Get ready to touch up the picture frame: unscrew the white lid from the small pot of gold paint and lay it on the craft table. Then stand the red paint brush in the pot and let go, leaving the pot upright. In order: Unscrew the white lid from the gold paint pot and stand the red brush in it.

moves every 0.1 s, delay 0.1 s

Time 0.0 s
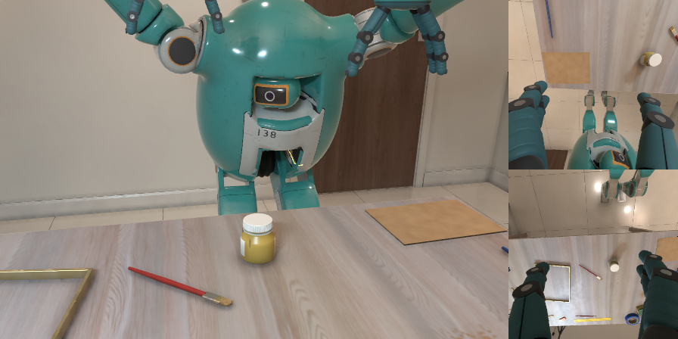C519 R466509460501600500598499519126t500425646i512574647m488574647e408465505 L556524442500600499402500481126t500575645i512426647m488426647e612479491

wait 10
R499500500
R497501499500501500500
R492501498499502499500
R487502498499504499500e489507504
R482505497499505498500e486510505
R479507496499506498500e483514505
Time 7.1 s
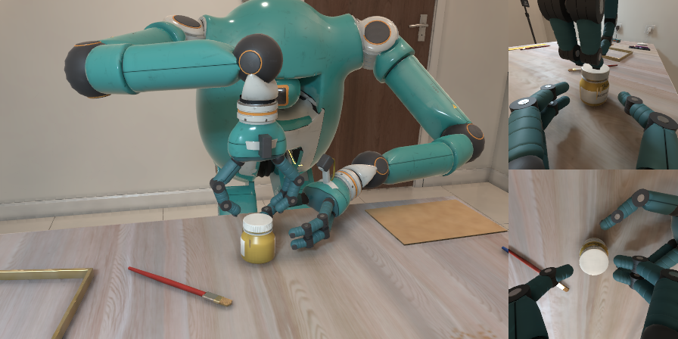C519 R502580421500600500595500530053t500464634i512535635m488535635e433528450 L507589426423521439438500578070t500545646i512458647m488458647e614577504

R500517500 L483507488e479509494
R500510500 L490503493t500498500e487506497
Lt500496500
Lt500499500i500501500m500501500
Rt500502497i500496496m500496496 Lt500492499i500507499m500507499
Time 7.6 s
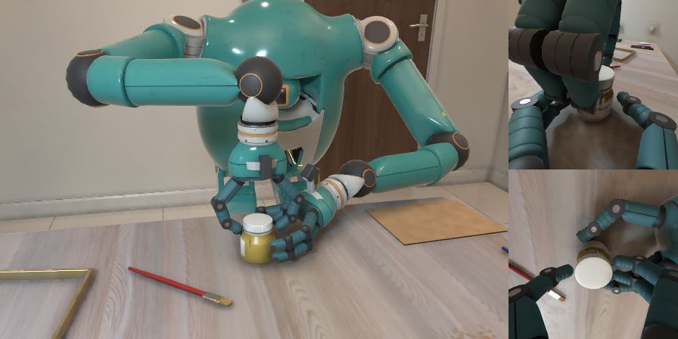C519 R502585421500600500595500530053t500464634i512535635m488535635e433530450 L503591422423521439438500578066t500543646i512460647m488460647e608579502

Rt500504496i500495496m500495496 Lt500495500i500505500m500505500
Lt500495500i500505500m500505500
Rt500503498i500497499m500497499 Lt500495500i500505500m500505500
Ri500495500m500495500 Lt500495500i500505500m500505500
Rt500502500i500495500m500495500 Lt500495500i500505500m500505500
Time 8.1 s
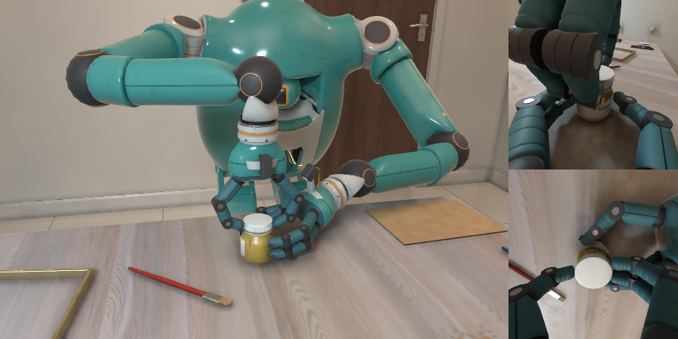C519 R502585421500600500595500530043t500468629i512529631m488529631e433530450 L503591422423521439438500578052t500536646i512467647m488467647e608579502

Rt500502500i500495500m500495500 Lt500500499i500505500m500501500
Ri500498499m500498499 Lt500488497i500509498m500509498
Rt500510497i500492496m500492496 Lt500475493i500518495m500519495
Rt500518493i500486493m500486493 Lt500465488i500525492m500526492
Rt500519492i500485493m500485493 Li500525492
Rt500520490i500483493m500482493 Lt500466487i500527491m500527492
Ri500483494
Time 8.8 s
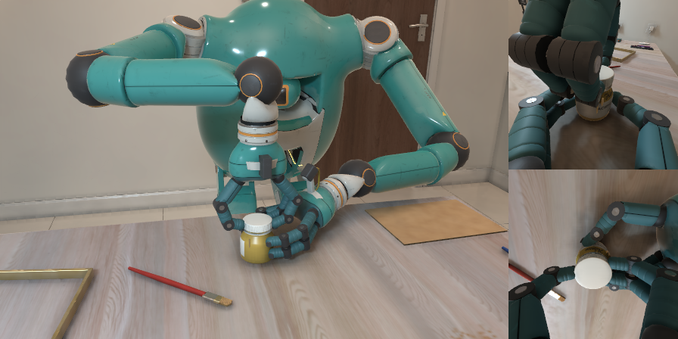C519 R502585421500600500595500531038t500471629i512525630m488526630e433531450 L502591422423521439438500578047t500533645i512469647m488469646e608579502

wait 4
R500499500
hold
R500498500
hold
hold
hold
R500499500500496500500
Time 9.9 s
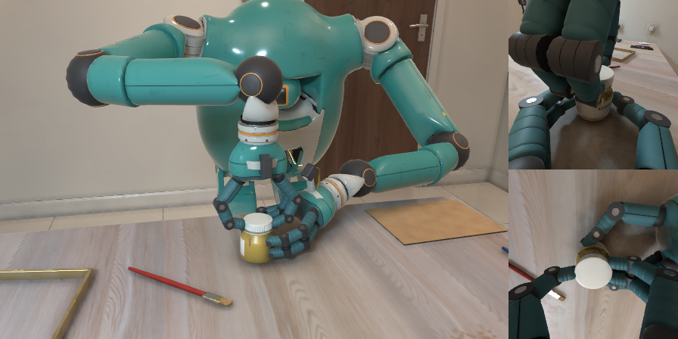C519 R502585421500600500595500531037t500471629i512526630m488526630e433530450 L502591422423521439438500578047t500533645i512469647m488469646e608579502

R500499500500491500500
R500499500500488500500 L500501500
R500499500500488500500
R500499500500488500500
R500499501500487500500
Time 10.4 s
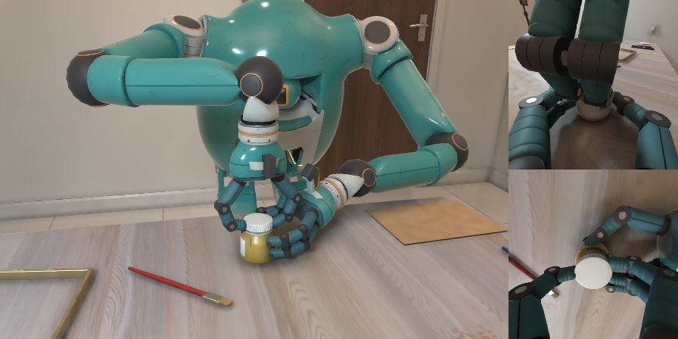C519 R502585421500600500589500546037t500472629i512526631m488526630e433530450 L503591422424521438437500578047t500533645i512470646m488470646e607580503

R499499501500487499500
R500498500500486499500 Li500524493m500525493
R500498500500485500500
R500499500500484500500
R500499501500481500500
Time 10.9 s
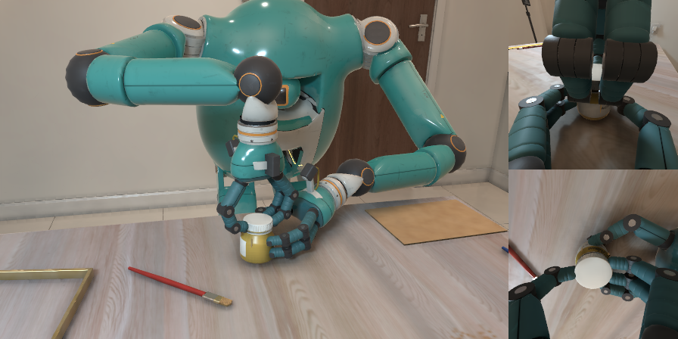C519 R502585421500600500577500564037t500472629i512526631m488526631e433530450 L503591422425521437436500577046t500534645i512471645m488471645e607581504

R500499501500481500500
R500499500500487500500
R500499500
hold
hold
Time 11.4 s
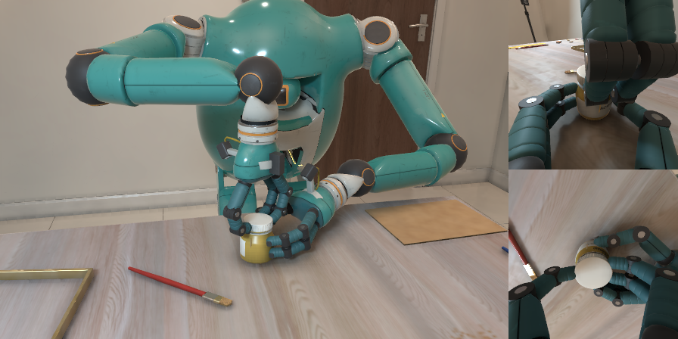C519 R502585421500600500563500578037t500472629i512526631m488526631e433530450 L503591422424521438437500578046t500534645i512471646m488470646e608580503

R500499500500488500500
R500499500500475500500
R500499500500461500500
R500499500500452500500
R500499500500448499500
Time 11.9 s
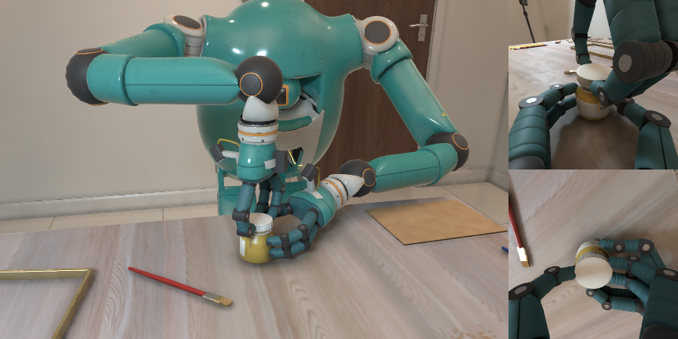C519 R502585421500600500524500597037t500472629i512526631m488526631e433529450 L503591422424521439438500578046t500533645i512470646m488470646e608580503

R500499500500447499500
R500499500500447500500
R500499500500447500500
R500499500500447500500
R500499500500447500500e499494500
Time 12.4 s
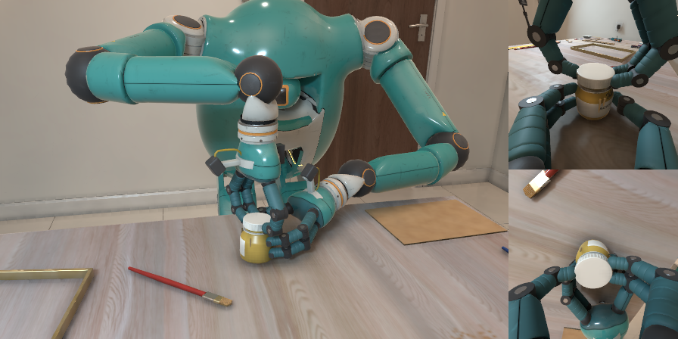C519 R502585421500600500433500574037t500471629i512526630m488526631e433529450 L503591422424521439438501578046t500533645i512470646m488470646e608580503

R500499500500446499500
R500499501500447499500
R500499501499447499500
R500498501499446499500
R500499500500447500500
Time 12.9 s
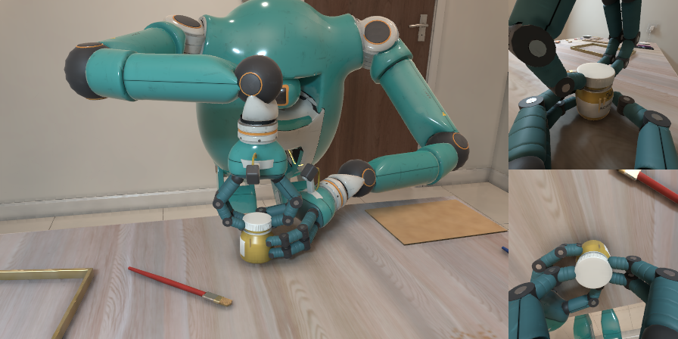C519 R502585421500600500401500484037t500471629i512526631m488526631e432527450 L503591422424521439438501578046t500533645i512470646m488470646e608579503

R501499500500447500500
R501499500500446499500
R500498501500447499500
R500499501500447500500
R500499500500446500500
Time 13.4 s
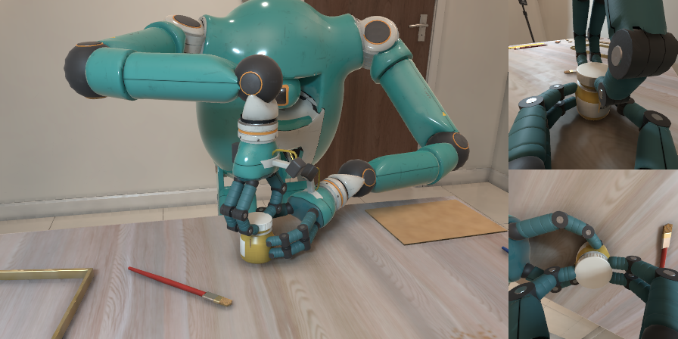C519 R502585421500600500458500409037t500471629i512526631m488526631e432527450 L503591422423521439438500578046t500533645i512470646m488470646e608579503

R500499500501447500500
R500499500501447500500
R500498500500452500500e499495500
R500496500500458499500
R500495500500466500500
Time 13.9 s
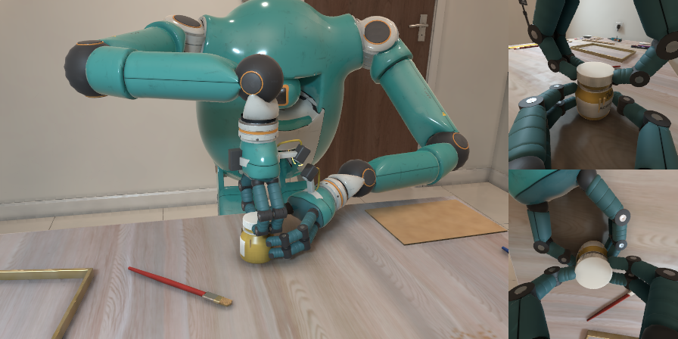C519 R502584421500600500548500412037t500471629i512526631m488526631e432525450 L503591422423521439438500578046t500533645i512470646m488470646e608579503

R499496500500472500500
R500496500500480500500
R500497500500486500500
R500498500501493500500
hold
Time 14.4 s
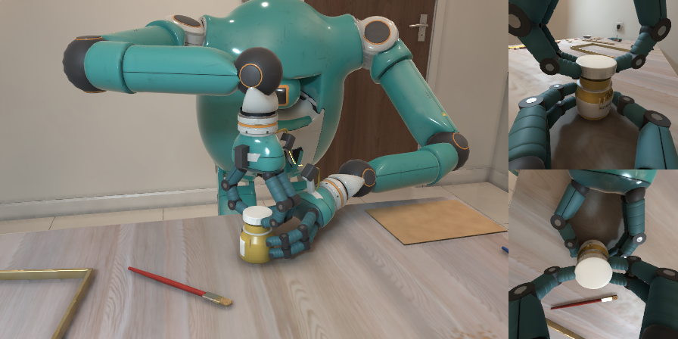C519 R502582421500600500579500439037t500471629i512526631m488526631e432525450 L503591422423521439438500578046t500533645i512470646m488470646e608579503

R500500500500500500500
hold
R499499500500501500500
R492492501500507500500
R483486502500515500500
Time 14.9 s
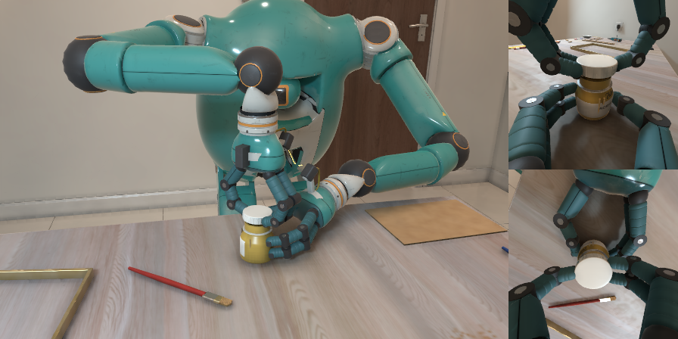C519 R501581421500600500578500438037t500471629i512526631m488526631e431524450 L503591422423521439438500578046t500533645i512470646m488470646e608579502

R470489504500526500500
R461498506500535500500
R461512506500539500500
R466525505501539500500
R478534504501530501500
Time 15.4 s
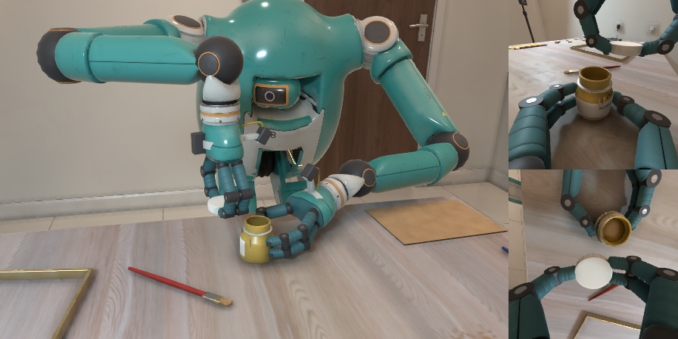C519 R484581423500600500533499406037t500471629i512526631m488526631e415523458 L503591422423521439438500578046t500533645i512470646m488470646e608579503

R489537502500518501500e493511505
R496532501500508500500
R499523500
R500513500
hold
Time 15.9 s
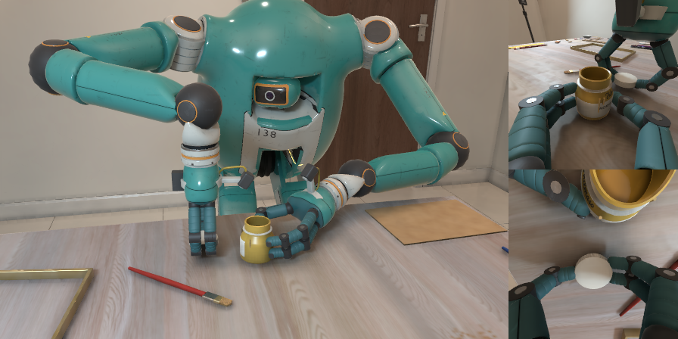C519 R480597424500600500509500400037t500471629i512526631m488526631e414528459 L502591422423521439438500578046t500533645i512470646m488470646e608579503

hold
hold
R500501500 Li500526492
R500503500
R500506500
R500506500
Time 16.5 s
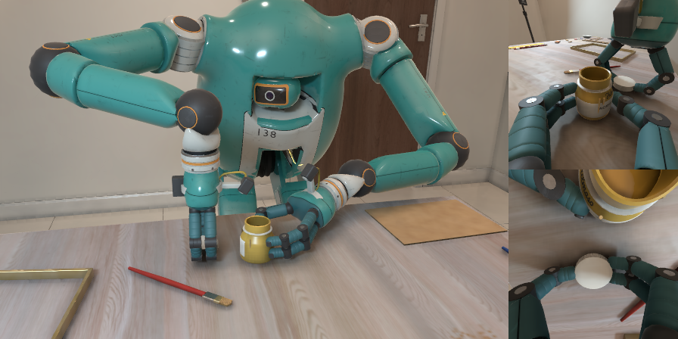C519 R480598424500600500509500400037t500471629i512526631m488526631e414529459 L503591422423521439438500578046t500533645i512470646m488470646e608579503

R500506500
R500500500
hold
hold
hold
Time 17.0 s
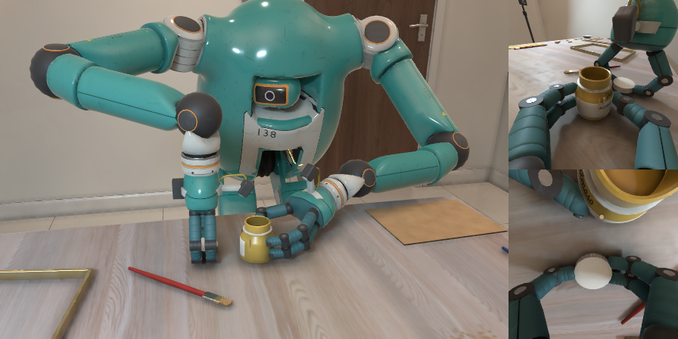C519 R479599424500600500509500400037t500471629i512525630m488525630e414529459 L502591422423521439438500578046t500533645i512470646m488470646e608579503

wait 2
Rt500511496i500490497m500490497
Rt500501500i500499500m500499500
Rt500499500i500501500m500501500
Rt500498500i500503500m500503500
Rt500497500i500504500m500504500
